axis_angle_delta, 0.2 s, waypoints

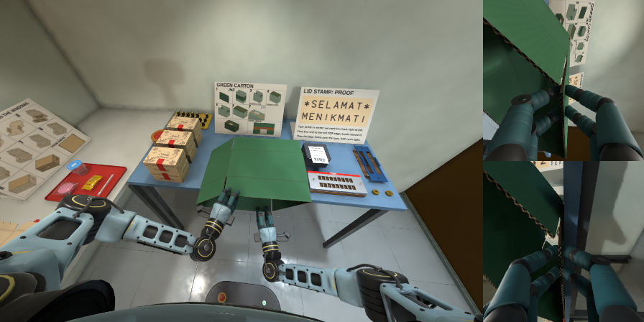R 439 -52 -1, 97 23 3, 3 1 -100, 0, tips 19 -11 129, 19 3 129, -19 3 129, -19 -10 130. L 446 71 119, 95 -30 -8, 8 -2 100, 0, tips 18 7 127, 19 -6 128, -19 -6 128, -19 8 128. Base. Head 6 49. Camera 130 8 670, 66 6 -75, 10 -100 0

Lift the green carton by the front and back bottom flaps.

right position: 0.0 -3.8 0.0; rotation: -0.33 0.88 -0.33 1.5; thumb: 0.0 1.6 -0.9; index: 0.0 -2.5 -1.7; middle: 0.0 -2.4 -1.7; ring: 0.0 3.1 -2.0
left position: 0.1 3.7 4.6; rotation: -0.26 -0.96 0.00 4.2; thumb: 0.0 -1.1 -0.6; index: 0.0 2.2 -1.4; middle: 0.0 2.2 -1.5; ring: 0.0 -2.3 -1.4
base: 0.0 0.0 0.0
head: 0.1 0.0
